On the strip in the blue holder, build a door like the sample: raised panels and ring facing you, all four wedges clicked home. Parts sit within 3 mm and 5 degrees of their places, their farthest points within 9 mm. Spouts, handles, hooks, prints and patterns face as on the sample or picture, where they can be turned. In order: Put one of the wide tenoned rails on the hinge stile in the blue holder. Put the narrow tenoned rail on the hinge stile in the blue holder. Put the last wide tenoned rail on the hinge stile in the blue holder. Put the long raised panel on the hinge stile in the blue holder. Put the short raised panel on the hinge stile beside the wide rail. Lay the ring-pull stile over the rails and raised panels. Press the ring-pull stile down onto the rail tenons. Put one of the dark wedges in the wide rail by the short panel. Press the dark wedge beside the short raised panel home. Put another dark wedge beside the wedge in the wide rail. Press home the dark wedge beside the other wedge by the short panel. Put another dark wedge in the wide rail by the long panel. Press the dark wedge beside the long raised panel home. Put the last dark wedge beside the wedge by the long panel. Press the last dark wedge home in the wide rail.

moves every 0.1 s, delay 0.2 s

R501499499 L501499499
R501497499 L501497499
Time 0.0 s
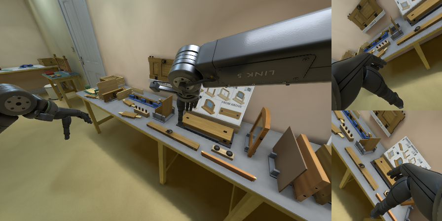C532 R515556333500600500529500596081t513490603i518589604m503590605r489590602l476588586e568499264 L411575337500600500471500404081t513510603i518411604m503410605r489410602l476412586e375565254 E517532

R501493498e499494501 L501492499e500493500
R501486498e499486501 L500485499e500486500
R501478498e499478501 L500478498e500478499
R501471498e499474501 L500471498e500474501
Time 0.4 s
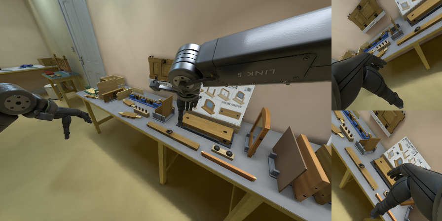C532 R515556333500600500529500596081t513490603i518589604m503590605r489590602l476588586e568499264 L411575337500600500471500404081t513510603i518411604m503410605r489410602l476412586e375565255 E517532

R500467499e499472500 L501467498e500472502
R500467499e499472500 L501467499e500471503
R501470499e499473500 L501470499e500472501
R501472498e499474501 L501472499e500473500
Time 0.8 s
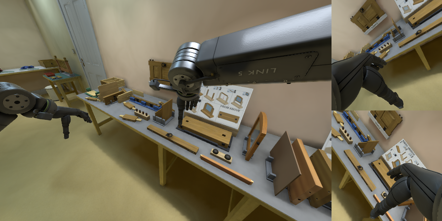C532 R515555333500600500529500596081t513490603i518589604m503590605r489590602l476588586e568499264 L411574337500600500471500404081t513510603i518411604m503410605r489410602l476412586e375565255 E517532

R501473498e500474501 L501472498e500473500
R501473498e499474501 L501472498e500473500
R501474498e499474501 L501473498e500474500
R501473499e499474501 L501473499e500474500
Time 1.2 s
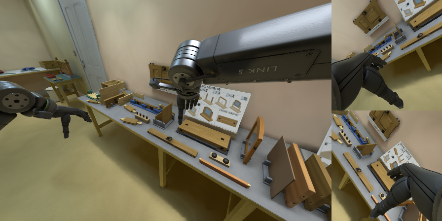C532 R515554333500600500529500596081t513490603i518589604m503590605r489590602l476588586e568500264 L411574337500600500471500404081t513510603i518411604m503410605r489410602l476412586e375566255 E517532

R501473499e499474501 L501473499e500474500
R501473499e499474501 L500473499e500474500
R501474498e499474501 L500474498e500474500
R501476498e499474501 L501475498e500474499
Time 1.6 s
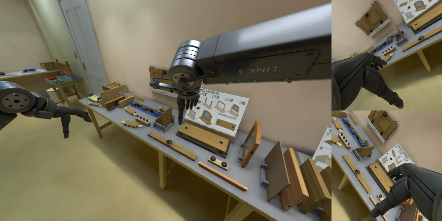C532 R515554333500600500529500596081t513490603i518589604m503590605r489590602l476588586e568499264 L411574337500600500471500404081t513510603i518411604m503410605r489410602l476412586e375565255 E517532

R500481498e499476502 L501480498e500475497
R500488498e499484502 L501487499e500483498
hold
R501497499
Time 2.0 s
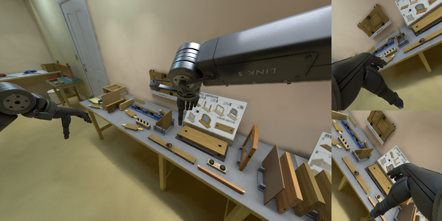C532 R515556333500600500529500596081t513490603i518589604m503590605r489590602l476588586e568500264 L411575336500600500471500404081t513510603i518411604m503410605r489410602l476412586e375566255 E517532

hold
hold
hold
R501499498
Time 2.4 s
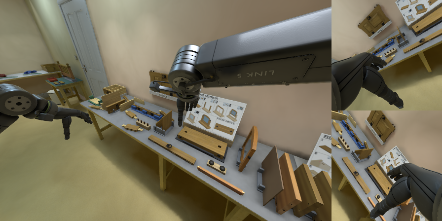C532 R515556333500600500529500596081t513490603i518589604m503590605r489590602l476588586e568499264 L411575337500600500471500404081t513510603i518411604m503410605r489410602l476412586e375565254 E517532

B501502500
B502506499
B504510498
B506513497
B508516497
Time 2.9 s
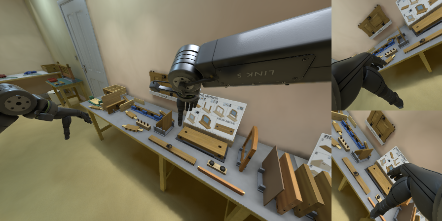C532 R515556334500600500529500596081t513490603i518589604m503590605r489590602l476588586e567499265 L411575337500600500471500404081t513510603i518411604m503410605r489410602l476412586e375565255 E517532

B509520496
B510524495
B512528494
B514531494
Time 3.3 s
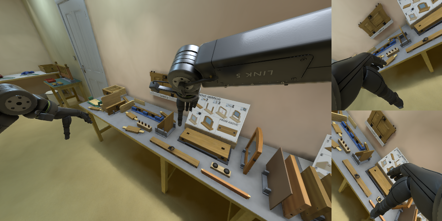C532 R515556334500600500529500596081t513490603i518589604m503590605r489590602l476588586e567499264 L411575337500600500471500404081t513510603i518411604m503410605r489410602l476412586e375565255 E517532

B515534494
B516537493
B517540492
B519542491
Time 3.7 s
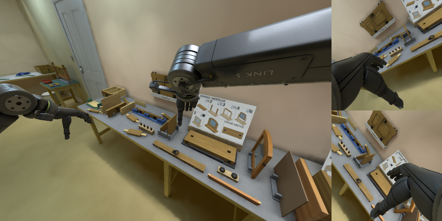C532 R515556334500600500529500596081t513490603i518589604m503590605r489590602l476588586e569499263 L411575337500600500471500404081t513510603i518411604m503410605r489410602l476412586e377565253 E517532

B520545491
B522548491
B523550490
B523552489
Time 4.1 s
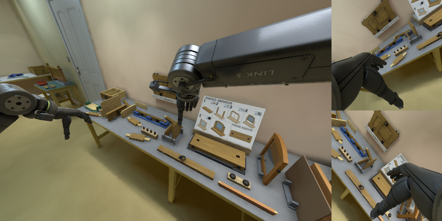C532 R515556334500600500529500596081t513490603i518589604m503590605r489590602l476588586e568499265 L411575337500600500471500404081t513510603i518411604m503410605r489410602l476412586e375565255 E517532

B524555489
B525557489
B526558489
B526559488
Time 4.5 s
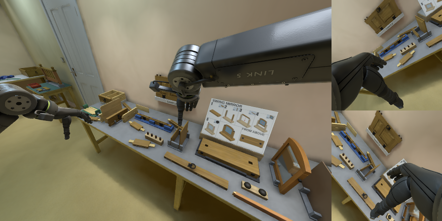C532 R515556334500600500529500596081t513490603i518589604m503590605r489590602l476588586e568499265 L411575337500600500471500404081t513510603i518411604m503410605r489410602l476412586e375565255 E517532

B527560488
B528561488
L501499498 B528562488
B528563487
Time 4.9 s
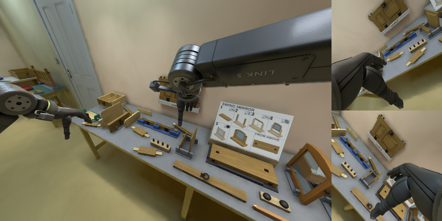C532 R515556334500600500529500596081t513490603i518589604m503590605r489590602l476588586e568499264 L411575337500600500471500404081t513510603i518411604m503410605r489410602l476412586e375565255 E517532

B528563487
B528563487
B528563488
B528562488
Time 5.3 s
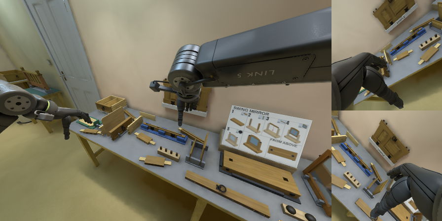C532 R515556333500600500529500596081t513490603i518589604m503590605r489590602l476588586e571499262 L411575337500600500471500404081t513510603i518411604m503410605r489410602l476412586e378565252 E517532

B528562488
B528561487
B527560488
B526559488
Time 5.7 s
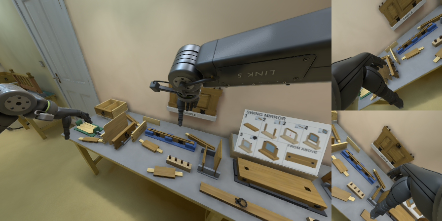C532 R515556333500600500529500596081t513490603i518589604m503590605r489590602l476588586e568499264 L411575337500600500471500404081t513510603i518411604m503410605r489410602l476412586e376565255 E517532

B526558489
B525556489
B524554489
B523552489
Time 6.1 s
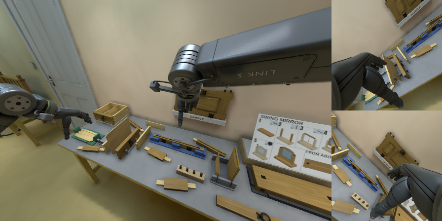C532 R515556333500600500529500596081t513490603i518589604m503590605r489590602l476588586e568499264 L412575336500600500471500404081t513510603i518411604m503410605r489410602l476412586e376565254 E517532

B522550490
B521548491
B520545491
B519543491
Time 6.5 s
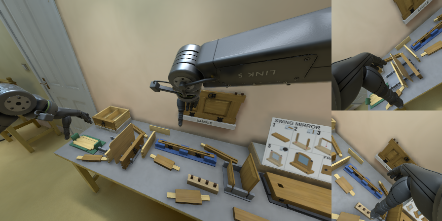C532 R515556333500600500529500596081t513490603i518589604m503590605r489590602l476588586e570499262 L412575336500600500471500404081t513510603i518411604m503410605r489410602l476412586e378565252 E517532

B518540492
B516537493
B515533494
B513530494
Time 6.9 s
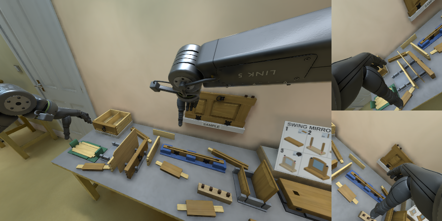C532 R515556333500600500529500596081t513490603i518589604m503590605r489590602l476588586e569499264 L412575336500600500471500404081t513510603i518411604m503410605r489410602l476412586e376565254 E517532

B512527495
B510524495
B509520496
B507516497
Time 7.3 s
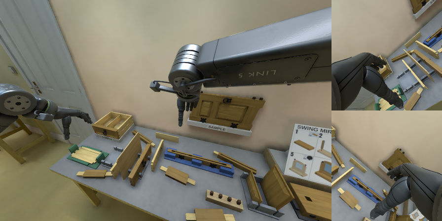C532 R515556333500600500529500596081t513490603i518589604m503590605r489590602l476588586e569499264 L412575336500600500471500404081t513510603i518411604m503410605r489410602l476412586e376565254 E517532

B506512498
B504509498
B502505498
hold
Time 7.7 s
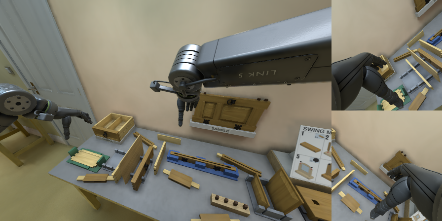C532 R515556333500600500529500596081t513490603i518589604m503590605r489590602l476588586e569499263 L412575336500600500471500404081t513510603i518411604m503410605r489410602l476412586e376565254 E517532

hold
hold
hold
hold
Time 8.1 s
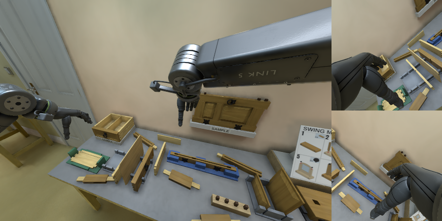C532 R515556333500600500529500596081t513490603i518589604m503590605r489590602l476588586e568499264 L411575336500600500471500404081t513510603i518411604m503410605r489410602l476412586e375565255 E517532

E496502
E476512
E448526
E424538
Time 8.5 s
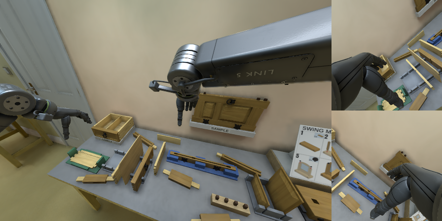C532 R512556334500600500527500596081t513490603i518589604m503590605r489590602l476588586e567499266 L409575334500600500473500404081t513510603i518411604m503410605r489410602l476412586e375565251 E516532

E419541
E437532
hold
hold
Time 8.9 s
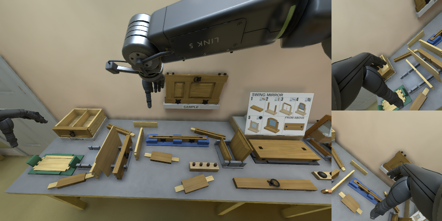C541 R480552334500600500496500600081t513490603i518589604m503590605r489590602l476588586e552496286 L381572303500600500504500400081t513510603i518411604m503410605r489410602l476412586e374562213 E498541

hold
hold
hold
hold
hold
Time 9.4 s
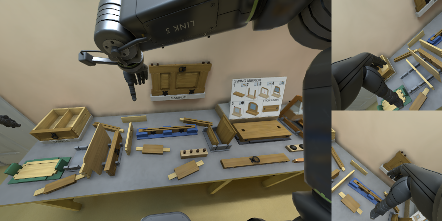C543 R474552333500600500490500600081t513490603i518589604m503590605r489590602l476588586e549495289 L377571296500600500509500400081t513510603i518411604m503410605r489410602l476412586e375561207 E495543

R501500498499500501500
R498503494496500503500
R493507488490500508500
R486512479483501514500
R480514470474502521500
R474512461466504526500e514525524
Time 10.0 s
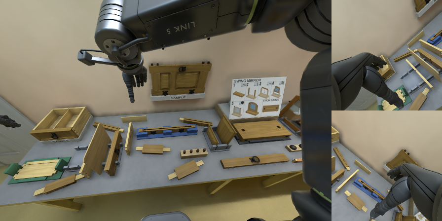C543 R471554329492599490490509599081t513490603i518589604m503590605r489590602l476588586e551497291 L377571296500600500509500400081t513510603i518411604m503410605r489410602l476412586e375561207 E495543

R470504455457506532500e518531528
R468491451449509537500e521539531
R470474454440513540500e526548533
R477455464432517542500e531557532
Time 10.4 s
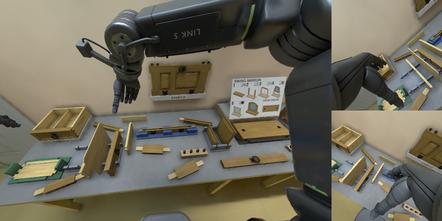C543 R460556314459577450486549586081t513490603i518589604m503590605r489590602l476588586e556507300 L377571296500600500509500400081t513510603i518411604m503410605r489410602l476412586e375561207 E495543

R488437483424521543500e534567530
R503425509416524542500e537574525
R523423540410526541500e541579517
R545432572405527539500e543583508
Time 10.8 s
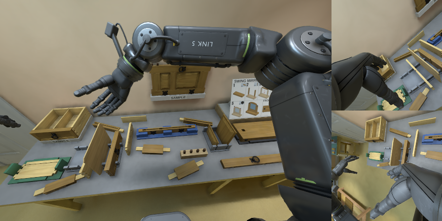C543 R452535305426492433464589529081t513490603i518589604m503590605r489590602l476588586e567527310 L377571296500600500509500400081t513510603i518411604m503410605r489410602l476412586e375561207 E495543

R567453599400526536500e545585498
R587483618397524534500e546584487
R604519625396521533500e546582476
R614554618397518532500e547576465
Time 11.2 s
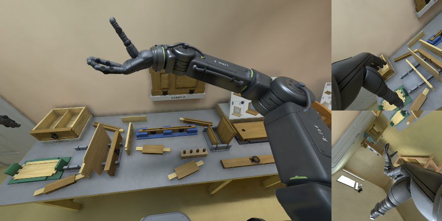C543 R471514336436424513428553456081t513490603i518589604m503590605r489590602l476588586e582553311 L377571296500600500509500400081t513510603i518411604m503410605r489410602l476412586e375561206 E495543

R619585600399514532500e546568456
R618607574402512532500
R614619547407511532500e542547444
R607620520414510530500e539536441
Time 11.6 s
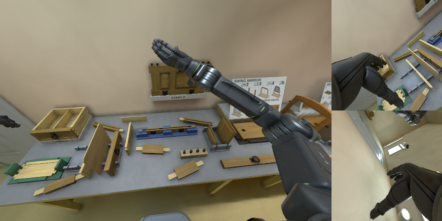C543 R510539376467478592416464461081t513490603i518589604m503590605r489590602l476588586e599576297 L377571296500600500509500400081t513510603i518411604m503410605r489410602l476412586e375561206 E495543

R598613497423509527500e536525441
R588599479431507524500e532515444
R577583467440505521500e528506449
R566565460447504519500e524498455
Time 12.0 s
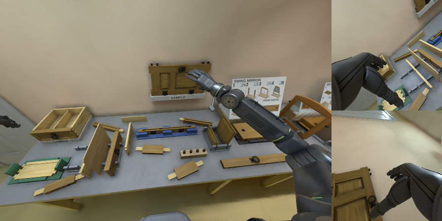C543 R540576380472548583431430517081t513490603i518589604m503590605r489590602l476588586e609584283 L377571296500600500509500400081t513510603i518411604m503410605r489410602l476412586e374561206 E495543

R554548456455502517500e521492461
R543533456462500515500e518488467
R534521459468499513500e515486473
R526511464473498512500
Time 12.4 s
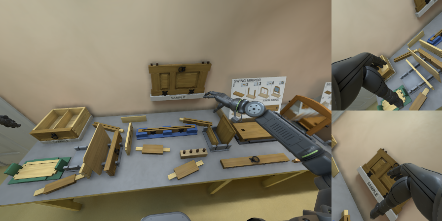C543 R563600364458581540449442563081t513490603i518589604m503590605r489590602l476588586e619584264 L377571296500600500509500400081t513510603i518411604m503410605r489410602l476412586e374561207 E495543

R519505470479498510500
R513501476484497508500
R508499483489498506500
R505499489
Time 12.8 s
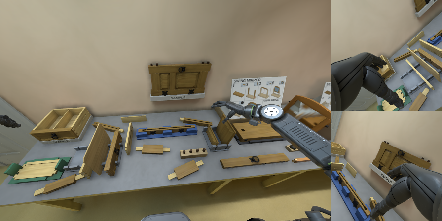C543 R570603353447583517454455576081t513490603i518589604m503590605r489590602l476588586e623579257 L377571296500600500509500400081t513510603i518411604m503410605r489410602l476412586e374561207 E495543

hold
hold
hold
hold
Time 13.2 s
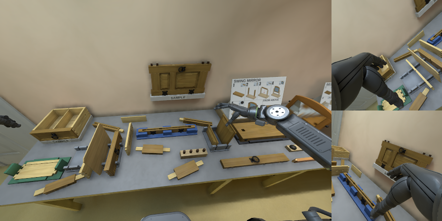C543 R571603350444582512454458578081t513490603i518589604m503590605r489590602l476588586e624578256 L377571296500600500509500400081t513510603i518411604m503410605r489410602l476412586e374561207 E495543

hold
hold
R500499498
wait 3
R480510497497503499500t500504501i500496501m500496500r500496500l500497502
R460522496494507498500i500495501m500495500r500495500
R445529494493510497500t500504501i500494501m500495500r500495500l500497502
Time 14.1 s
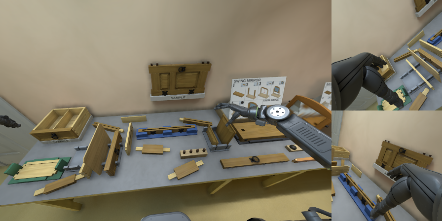C543 R571603350444582512454458578081t513490603i518589604m503590605r489590602l476588586e624578256 L377571296500600500509500400081t513510603i518411604m503410605r489410602l476412586e374561207 E495543

R440531493493510497500t500505501i500498500m500499500r500496500l500497501
R439531492493510497500t500513502i500495501m500498500r500498500
R439531493493510497500t500503501i500499500m500499500e478538520
R439531494493511497500t500508501i500495501m500496500
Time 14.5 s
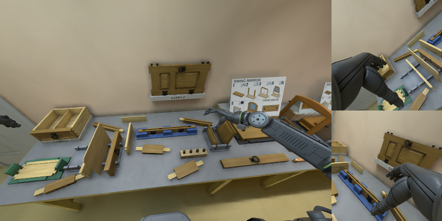C543 R554613348449585510461467586076t513496605i518583605m503585605r490584602l476583588e622580261 L377571296500600500509500400081t513510603i518411604m503410605r489410602l476412586e374561207 E495543

R440531495493511497500t500497499i500501500m500499500
R440530495494512496500t500504500i500498500m500498500
R440531495494512496500t500494498i500503499m500501500
R440531495493512496500t500495499
